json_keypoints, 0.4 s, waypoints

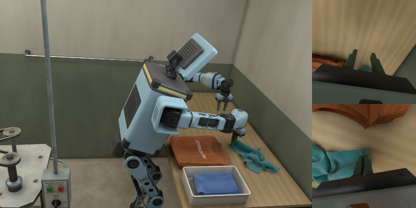R 586 -29 857, -1 0 -100, -45 89 0, 5. L 558 196 985, 1 -1 -100, 100 -2 1, 41. Base. Camera -377 -1521 1981, 22 85 -47, 98 -19 11
{"right": {"points": [587.7, -28.3, 977.2, 592.0, -39.6, 857.2, 581.0, -17.7, 857.2]}, "left": {"points": [556.8, 197.1, 1105.3, 588.1, 196.0, 985.6, 527.5, 197.0, 985.1]}, "base": [0.0, 0.0, 0.000]}

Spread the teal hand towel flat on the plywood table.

{"right": {"points": [587.5, -28.2, 976.8, 591.4, -38.6, 856.8, 581.3, -18.7, 856.8]}, "left": {"points": [556.8, 197.1, 1105.1, 588.0, 196.0, 985.4, 527.5, 197.0, 984.9]}, "base": [-0.5, 8.9, 0.000]}
